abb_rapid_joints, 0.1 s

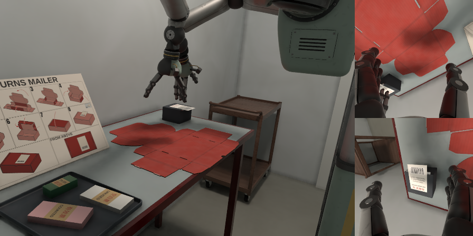R joints 105 15 -133 78 -80 10 61, 589 -281 186, -3 -45 -89, 5 89 -46, 126, tips 0 -75 145, 23 74 147, 0 74 147, -23 74 147. L joints 100 8 -109 89 -69 3 36, 547 -15 197, 13 -4 -99, 71 70 7, 126, tips 0 76 145, 23 -74 147, 0 -74 147, -23 -74 147. Torso joints 817. Base. Camera -17 865 407, 48 -83 -28, -86 -51 6
T_ROB_R: MoveAbsJ [105.0,14.6,-132.8,78.0,-79.6,10.0,61.3], vmax, fine, tool0;
T_ROB_R: g_MoveTo 126.1;
T_ROB_R: Set_thumb [0.0,-75.3,145.1];
T_ROB_R: Set_index [23.0,73.7,146.7];
T_ROB_R: Set_middle [0.0,73.7,146.7];
T_ROB_R: Set_ring [-23.0,73.7,146.7];
T_ROB_L: MoveAbsJ [99.8,8.1,-108.8,89.4,-69.2,2.7,35.6], vmax, fine, tool0;
T_ROB_L: g_MoveTo 126.1;
T_ROB_L: Set_thumb [0.0,75.7,144.9];
T_ROB_L: Set_index [23.0,-74.1,146.5];
T_ROB_L: Set_middle [0.0,-74.1,146.5];
T_ROB_L: Set_ring [-23.0,-74.1,146.5];
Set_torso [816.9];
Set_base [0.0,0.0,0.0];

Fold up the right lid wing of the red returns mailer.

T_ROB_R: MoveAbsJ [104.8,14.6,-132.8,77.9,-79.5,9.9,61.3], vmax, fine, tool0;
T_ROB_R: Set_index [23.0,73.6,146.8];
T_ROB_R: Set_middle [0.0,73.6,146.8];
T_ROB_R: Set_ring [-23.0,73.6,146.8];
T_ROB_L: MoveAbsJ [97.0,8.2,-108.4,88.6,-69.6,-1.0,49.1], vmax, fine, tool0;
Set_torso [818.5];
Set_base [-0.1,0.0,0.0];
